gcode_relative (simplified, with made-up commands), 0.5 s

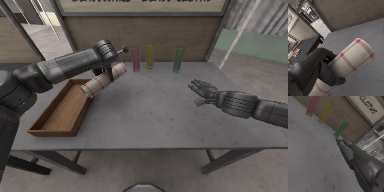R 527 -269 76, 31 0 -95, 95 0 31, 29, tips 56 104 74, 26 143 97, 5 153 102, -17 145 98, -40 123 85. L 667 211 122, 11 4 -99, -71 -69 -10, 54, tips 19 -4 124, 21 -73 126, 4 -71 126, -13 -69 122, -27 -67 109. Base. Head 0 36. Camera 160 -1 472, 71 0 -71, 0 -100 0

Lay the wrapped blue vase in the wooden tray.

T1 G91 G1 X0.0 Y0.3 Z0.1 A0.0 B0.0 C0.0 S29.1
T2 G91 G1 X-45.3 Y98.6 Z-5.4 A-1.8 B3.0 C20.4 S39.0
T2 M100 (ring) 0.4 -1.3 -0.2
